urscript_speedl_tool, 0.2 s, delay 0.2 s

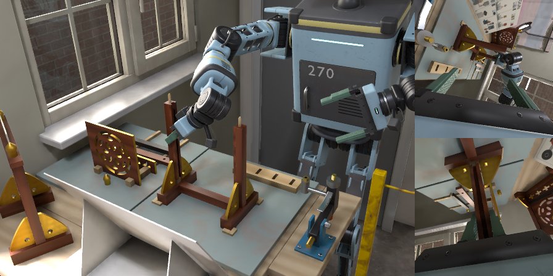R -130 612 1107, -61 68 40, -56 -1 -83, 26. L 307 515 988, -90 41 16, -40 -91 7, 110. Base. Camera 824, -2 49 87, 100 5 0

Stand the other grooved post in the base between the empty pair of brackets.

speedl(in_tool([0.003, -0.001, 0.001, 0.00, 0.00, 0.00]), a=5) # right
rq_move(255) # right
speedl(in_tool([0.000, 0.000, 0.000, 0.00, 0.00, 0.00]), a=5) # left
rq_move(0) # left
set_base([0.000, 0.000, 0.00])
